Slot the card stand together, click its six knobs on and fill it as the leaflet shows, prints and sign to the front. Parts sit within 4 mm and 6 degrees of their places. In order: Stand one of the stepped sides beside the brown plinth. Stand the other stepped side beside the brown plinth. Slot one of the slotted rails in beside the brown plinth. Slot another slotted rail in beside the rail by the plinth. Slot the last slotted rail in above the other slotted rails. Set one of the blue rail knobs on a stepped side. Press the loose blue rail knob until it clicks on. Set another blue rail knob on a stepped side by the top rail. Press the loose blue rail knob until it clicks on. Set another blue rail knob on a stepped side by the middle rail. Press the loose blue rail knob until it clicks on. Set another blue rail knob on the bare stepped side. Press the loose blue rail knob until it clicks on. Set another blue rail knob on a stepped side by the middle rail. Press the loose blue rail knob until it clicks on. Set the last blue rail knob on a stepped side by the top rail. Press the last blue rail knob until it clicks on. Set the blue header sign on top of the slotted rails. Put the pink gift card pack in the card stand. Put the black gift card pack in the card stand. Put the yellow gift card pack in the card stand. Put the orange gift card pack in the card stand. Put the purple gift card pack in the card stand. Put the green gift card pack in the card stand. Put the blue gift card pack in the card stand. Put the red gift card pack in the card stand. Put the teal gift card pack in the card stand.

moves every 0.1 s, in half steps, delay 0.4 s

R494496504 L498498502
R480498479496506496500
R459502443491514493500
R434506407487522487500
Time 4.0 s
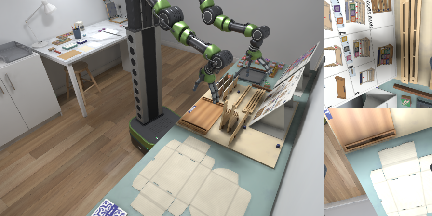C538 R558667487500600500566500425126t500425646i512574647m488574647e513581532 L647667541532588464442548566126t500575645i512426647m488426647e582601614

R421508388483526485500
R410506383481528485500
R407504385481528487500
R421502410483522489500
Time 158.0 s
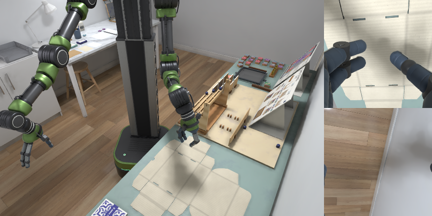C538 R356697414495598482468481407126t500425646i512574647m488574647e376608486 L533694428497600503572505431029t500524646i512478647m488477647e511649524

L600510550500448498500
L600510552500448498500
L599510554500448498500
L599510556500448496500
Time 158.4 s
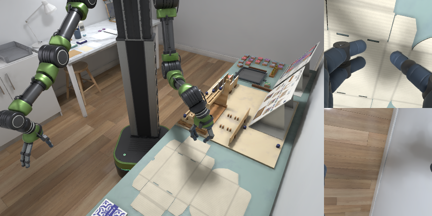C538 R356697414495598482468481407126t500425646i512574647m488574647e376608486 L549696435496600502589504454029t500524646i512478647m488477647e515649525

L597510558502448496500
L595510561502448498500
L593510563500448498500
L591510565500448498500
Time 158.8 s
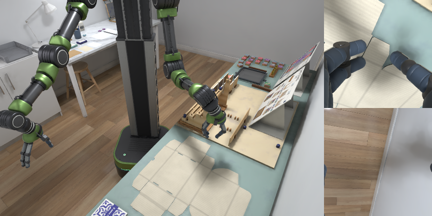C538 R356697414495598482468481407126t500425646i512574647m488574647e376608486 L565697442496600500598504480029t500524646i512478647m488477647e518649526

L592510567500448498500
L592510567502448498500
L590510569502448498500
L588512571502448498500
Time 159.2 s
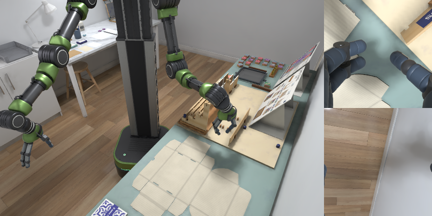C538 R356697414495598482468481407126t500425646i512574647m488574647e376608486 L580699451497600500600503509029t500524646i512478647m488477647e523648526

L588510573500450498500
L588510573500448498500
L586514575502448498500
L584520576502448498500
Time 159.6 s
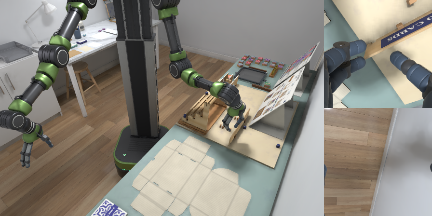C538 R356697414495598482468481407126t500425646i512574647m488574647e376608486 L595701461498600499593502536029t500524646i512478647m488477647e528647525

L578534574502452498500
L572546567502458498500
L554554550502468498500
L535554533500478498500
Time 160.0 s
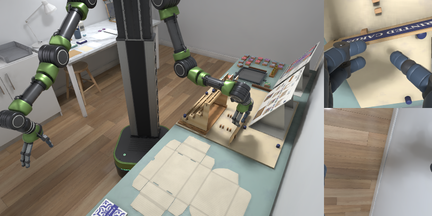C538 R357697414495598482468481407126t500425646i512574647m488574647e376607486 L609703472499600499579501561029t500524646i512478647m488477647e535645524

L516538519500488498500
hold
L500506504
hold
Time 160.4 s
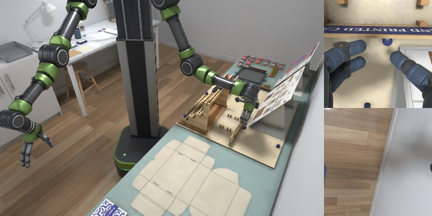C538 R357697414495598482468481407126t500425646i512574647m488574647e376607486 L621710483500600500563500578029t500524646i512478647m488477647e544641523

hold
hold
hold
hold
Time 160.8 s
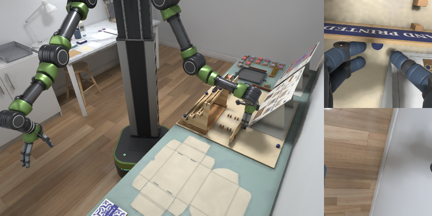C538 R357697414495598482468481407126t500425646i512574647m488574647e376607486 L623715485500600500558500581029t500524646i512478647m488477647e546640523

hold
L496498502
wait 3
L503512508
L505526512500500502500
L505536514
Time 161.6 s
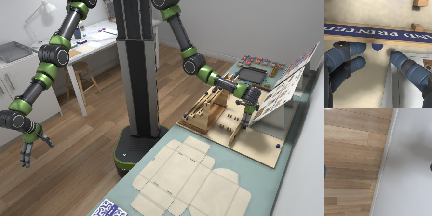C538 R357697414495598482468481407126t500425646i512574647m488574647e376607486 L623715485500600500558500581029t500524646i512478647m488477647e546640523

L501538510
L498534506
L498526502
hold
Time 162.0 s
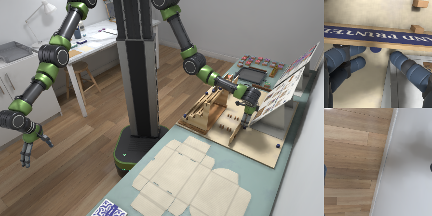C538 R357697414495598482468481407126t500425646i512574647m488574647e376607486 L623718486500600500558500581029t500524646i512478647m488477647e546640523

hold
L498502502
hold
hold
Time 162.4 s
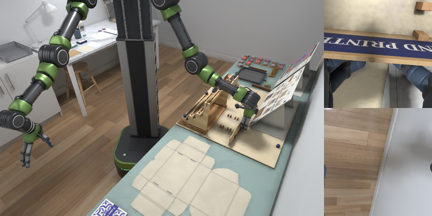C538 R357697414495598482468481407126t500425646i512574647m488574647e376607486 L623723486499600500558500581029t500524646i512478647m488477647e548638522

hold
Lt500495500i500504500m500504500
Li500505500m500505500
Lt500494500i500505500m500505500
Lt500494500i500505500m500505500
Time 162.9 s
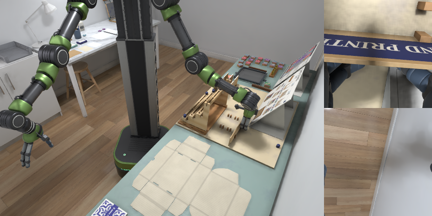C538 R357697414495598482468481407126t500425646i512574647m488574647e376607486 L623724486499600500558500581029t500524646i512478647m488477647e549638521

Lt500494500i500505500m500505500
Lt500494500i500505500m500505500
Lt500494500i500505500m500505500
Lt500499500i500505500m500505500
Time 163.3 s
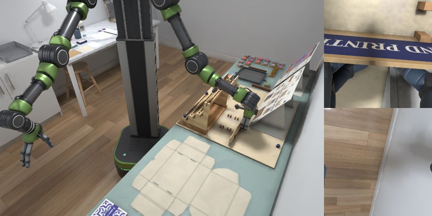C538 R357697414495598482468481407126t500425646i512574647m488574647e376607486 L623724486499600500558500581019t500518646i512482647m488482647e549638521

Lt500497498i500502499m500502499
Lt500493497i500505498m500504498
Lt500489495i500507497m500506497
Li500507497
L498492502t500490496i500508497m500507497
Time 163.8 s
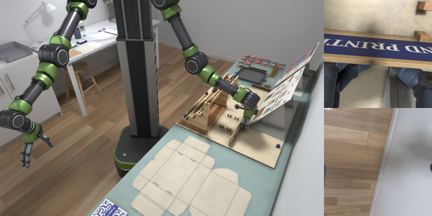C538 R357697414495598482468481407126t500425646i512574647m488574647e376607486 L623724486499600500558500581010t500513646i512486647m488486647e549638521

L498466502
L498434502
L498398502
L494372504
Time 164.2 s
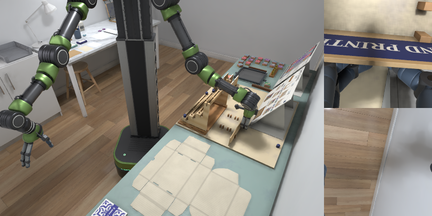C538 R357697414495598482468481407126t500425646i512574647m488574647e376607486 L623724486499600500558500581007t500512645i512487647m488487646e549638521

L483360511500502500500
L465360519500506500500
L432386533498512502500
L403416546498518502500
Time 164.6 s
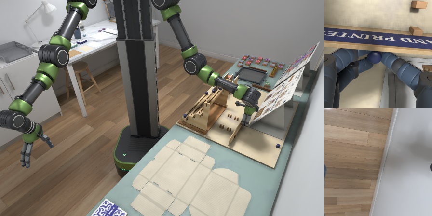C538 R357697414495598482468481407126t500425646i512574647m488574647e376607486 L623716486500600500558500581007t500511645i512487647m488487646e546640523

L378448554498524502500
L362468553498526502500
L353480546498528504500
L351486538498528504500
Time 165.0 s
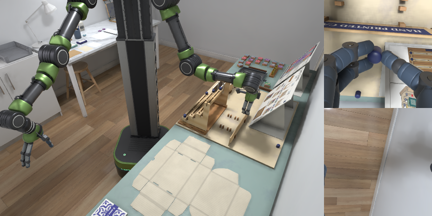C538 R357697414495598482468481407126t500425646i512574647m488574647e376607486 L619695488500600500560500580007t500511645i512487647m488487646e540644527

L347488524498528504500
L346488512498528504500
L347488498498530504500t500492497i500509496
L348488486498530504500
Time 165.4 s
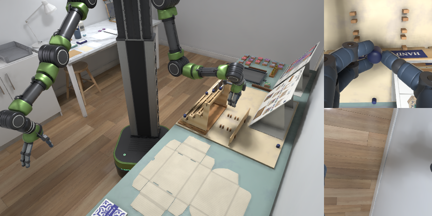C538 R357697414495598482468481407126t500425646i512574647m488574647e376607486 L600689496499600498570502571007t500511645i512487647m488487646e523651539

L351490474498528504500
L357496465498526504500
L371516462498524504500
L393538466498520504500
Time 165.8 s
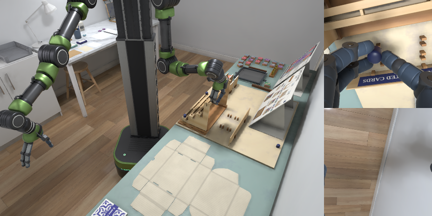C538 R356697414495598482468481407126t500425646i512574647m488574647e376607486 L576687498498600498580503560007t500511645i512487647m488487646e508653552

L428556476498514504500
L457560485
L481546493
L492526499
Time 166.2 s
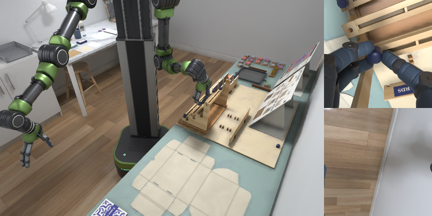C538 R356697414495598482468481407126t500425646i512574647m488574647e376607486 L553686493496600498588504547007t500512645i512487646m488488646e503653561

hold
hold
hold
hold
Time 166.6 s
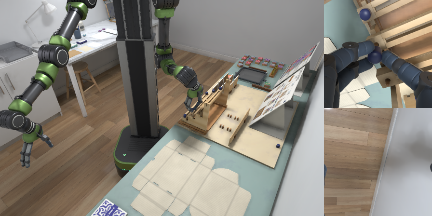C538 R356697414495598482468481407126t500425646i512574647m488574647e376607486 L544694490495600498591505542007t500512645i512487646m488488646e503652565

hold
hold
L502500502
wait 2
L504506502
L506512502502502500500
L506514502
L504512500
hold
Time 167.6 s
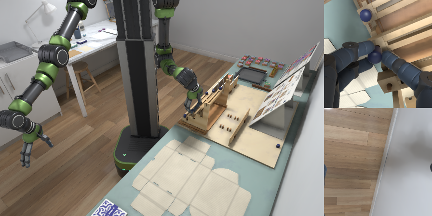C538 R356697414495598482468481407126t500425646i512574647m488574647e376607486 L544696490495600498591506542007t500512645i512487646m488488646e503652565

L500504500
L502504500
hold
L500504502
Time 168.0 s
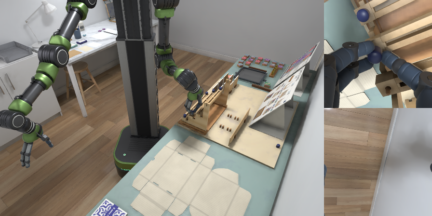C538 R356697414495598482468481407126t500425646i512574647m488574647e376607486 L544698490495600499591506541007t500512645i512487646m488488646e503652565

L496504506
L496508504
L500510502
L502510502
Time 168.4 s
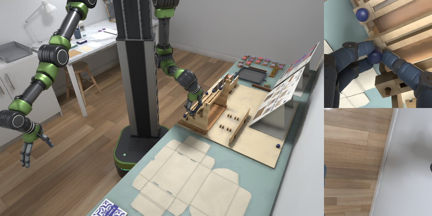C538 R356697414495598482468481407126t500425646i512574647m488574647e376607486 L545698490495600499591506541007t500512645i512487646m488488646e503652564

L502504502
hold
hold
hold
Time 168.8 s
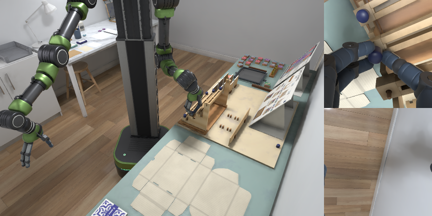C538 R356697414495598482468481407126t500425646i512574647m488574647e376607486 L544699490495600499591506541007t500512645i512487646m488488646e503652565

Lt500495498i500504498m500503499
Lt500499500i500501500m500501500
Lt500502500i500499500m500499500
Lt500503500i500498500m500497500
Lt500504500i500496500m500496500
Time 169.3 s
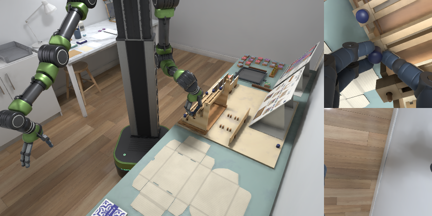C538 R356697414495598482468481407126t500425646i512574647m488574647e376607486 L544700490495600499591506541007t500512645i512487646m488488646e503652565

Lt500508500i500493500m500492500
Li500492500m500493500
Li500496500m500496500
hold
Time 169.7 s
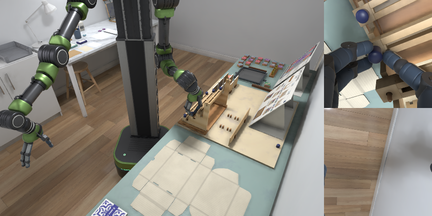C538 R356697414495598482468481407126t500425646i512574647m488574647e376607486 L544700490495600499591506541012t500515645i512485646m488486646e503652565

hold
L500492502
L500482502
L492474499
L477472492
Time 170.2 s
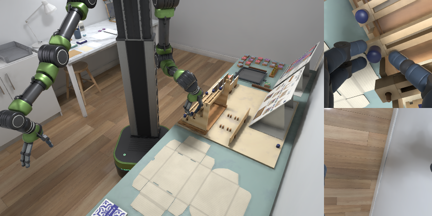C538 R356697414495598482468481407126t500425646i512574647m488574647e376607486 L544700490495600499591506541026t500522646i512478646m488479646e503652565

L469478486
L467488487
L475500490
L486510495
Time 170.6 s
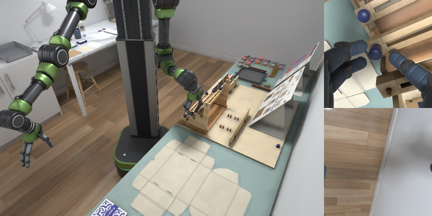C538 R356697414495598482468481407126t500425646i512574647m488574647e376607486 L544697490495600498591506541026t500522646i512479646m488479646e503652565

L496518498
L500526502
L502530504
hold
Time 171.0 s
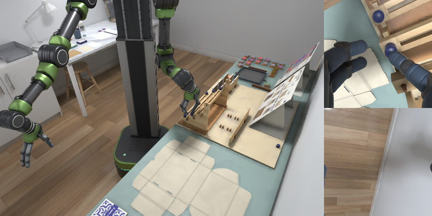C538 R356697414495598482468481407126t500425646i512574647m488574647e376607486 L539695488495600499591505541026t500522646i512479646m488479646e505652564

hold
Lt500503502
Lt500504503
hold
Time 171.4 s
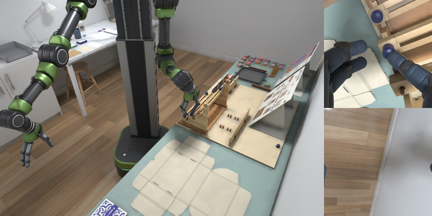C538 R356697414495598482468481407126t500425646i512574647m488574647e376607485 L539697488496600498591504541024t500520644i512479646m488479646e505652564

Lt500505504
hold
Lt500506504
L498508502t500506504
L498480502t500506504
L494444496494504500500t500506503
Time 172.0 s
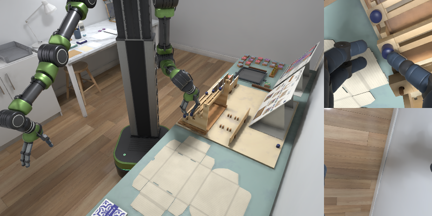C538 R356697414495598482468481407126t500425646i512574647m488574647e376607485 L539697488497600499591503541024t500520644i512479646m488479646e505652564

L489408487485512493500t500504502
L476382474477520484500t500498498
L463378459472526478500t500496497
L452386446472526476500
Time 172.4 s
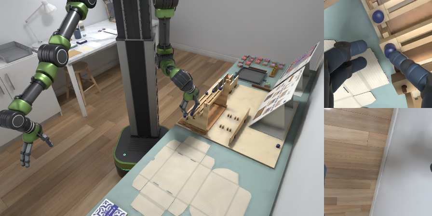C538 R356697414495598482468481407126t500425646i512574647m488574647e376607485 L539695487496600499591504541029t500524647i512479646m488479646e505652564

L449396440474526478500t500498499
L455412441476522482500
L464430453479520486500
L473450468483516491500
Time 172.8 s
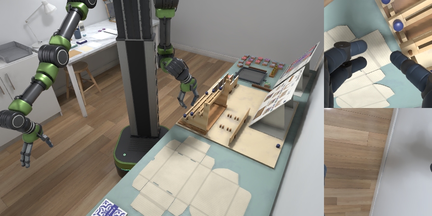C538 R356697414495598482468481407126t500425646i512574647m488574647e376607486 L535678482504599487595500531027t500523646i512479646m488479646e506652565

L485470483490510495500
hold
hold
hold
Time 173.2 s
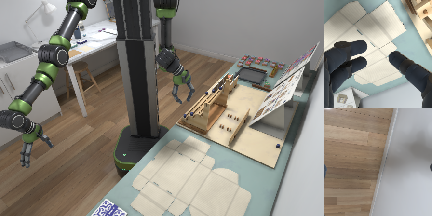C538 R356697414495598482468481407126t500425646i512574647m488574647e376607486 L529665473512596474598493520026t500522645i512479646m488479646e508653561

hold
R502500504e500498496 L500504502
R502510504e500506496 L500512502e500512498
R500524504e500522496 L500526502e500528498
R500540504e500536496 L500542502e500542498
R500556504e497526486 L500558502e500552502
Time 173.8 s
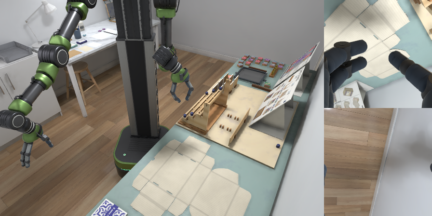C538 R356697414495598482468481407126t500425646i512574647m488574647e376607486 L527662471513595471598492517026t500522645i512479646m488479646e508653560

R500566504e494518478 L500568502e500556504
R502568504e495524482 L502570502e500558504
R502562504e497542490 L502564502e500560500
R502558504e500558498 L502560502e500560498
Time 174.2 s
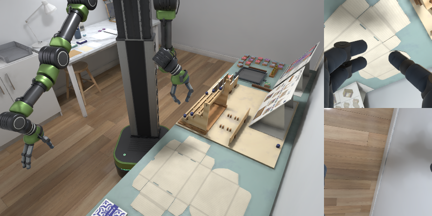C538 R356700414495598482468481407126t500425646i512574647m488574647e376610485 L527665471513595471598492517026t500522645i512479646m488479646e508656560

R500556504e500560500 L500560502e500560498
R500556504e500562500 L500558502e500560498
R500558504e500560500 L500560502e500560498
R502558504e500560500 L500560502e500560498
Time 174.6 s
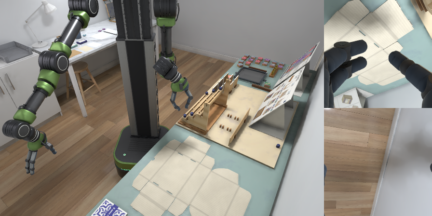C538 R356711414495598482468481407126t500425646i512574647m488574647e375615483 L527676471513595471598492517026t500522645i512479646m488479646e508665561

R502558504e500558500 L500560502e500560498
R502556504e500562500 L500558502e500560496
R500552504e503574508 L500554502e500560494
R500542504e506592520 L502542502e499558490
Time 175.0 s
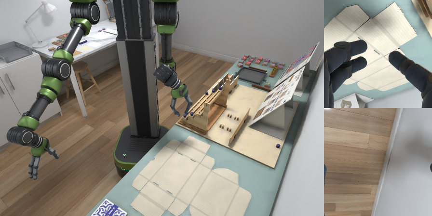C538 R356720414495598481468481407126t500425646i512574647m488574647e375624483 L527686471513595471598492517026t500522645i512479646m488479646e508675561

R500526504e505572518 L502528502e499542490
Re503542510
L500506502
hold
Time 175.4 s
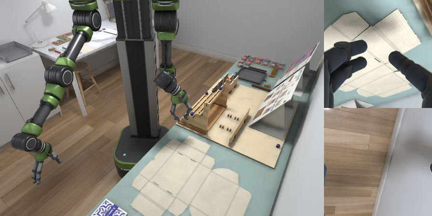C538 R356730414495598482468481407126t500425646i512574647m488574647e375634483 L527695471513595471598492517026t500522645i512479646m488479646e508684561

hold
hold
L500470502496504496500t500502500i500499500m500498500
L500440502493508493500
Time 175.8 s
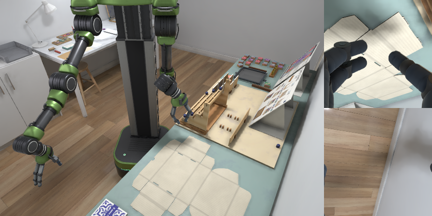C538 R356733414495598482468481407126t500425646i512574647m488574647e376644485 L527698471513595471598492517026t500522645i512479646m488479646e508689560

L500410502495514486500
L500398500500518478500
L500394498508522471500
L502394498515522465500
L504388496519518460500
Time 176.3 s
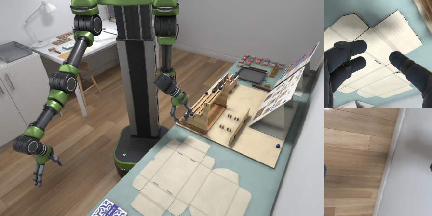C538 R356733414495598482468481407126t500425646i512574647m488574647e376644485 L527695471513594469598491515028t500523645i512478646m488478646e508690559

L504378496521512458500
L507368493517504463500
L509360491510496469500
L517356487500488480500
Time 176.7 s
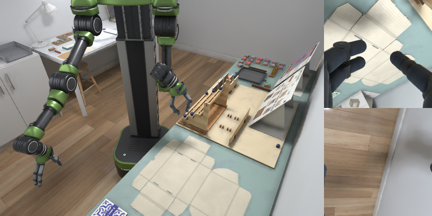C538 R356733414495598482468481407126t500425646i512574647m488574647e376644485 L527679471523592469597477504029t500524645i512478646m488477646e507690550

L526358480493486489500
L544370468484486499500
L563392455477492508500
L584440441477500516500
